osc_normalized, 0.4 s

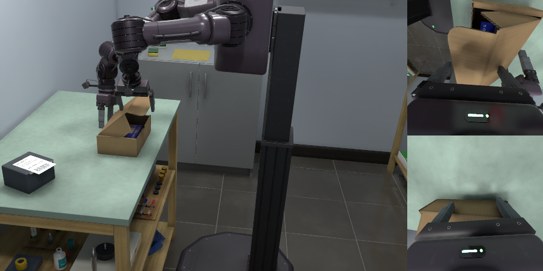R 569 -17 879, -1 23 -97, 5 -97 -23, 100. L 425 29 979, -2 -34 -94, 100 6 -5, 110. Base. Camera -60 1609 1652, 13 -89 -43, -99 -16 4

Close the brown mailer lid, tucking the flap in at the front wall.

[0.002, -0.001, -0.001, 0.000, 0.000, 0.000, -0.82, 0.033, -0.001, 0.071, -0.016, 0.395, -0.009, -0.42, 0.000, 0.000, 0.000]
